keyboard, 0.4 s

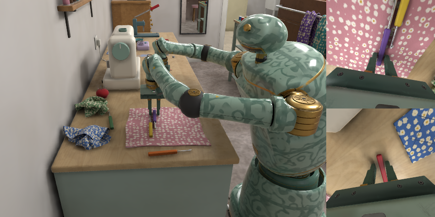R -11 539 1330, 0 100 0, 28 0 96, 27. L -38 535 1014, 0 100 0, -100 0 -4, 22. Base. Camera 686, 0 46 89, 100 0 0

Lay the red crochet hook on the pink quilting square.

R> d1 x12
